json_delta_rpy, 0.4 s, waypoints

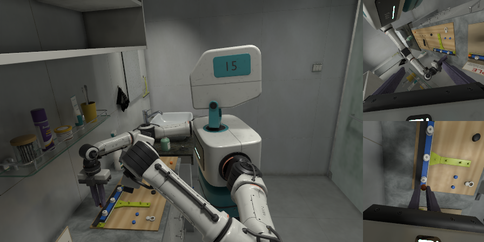R 593 -68 109, 0 0 -100, -96 27 0, 18. L 381 170 423, 16 -86 -48, 39 50 -77, 128. Base. Camera 296 804 765, -11 -94 -33, -99 13 -7

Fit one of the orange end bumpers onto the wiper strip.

{"right": {"position": {"x": 11.4, "y": 33.9, "z": -32.8}, "rotation": {"roll": -0.1, "pitch": -0.5, "yaw": 1.0}, "grip": 0.07}, "left": {"position": {"x": 0.0, "y": 0.3, "z": -0.2}, "rotation": {"roll": -0.1, "pitch": 0.0, "yaw": 0.0}}}
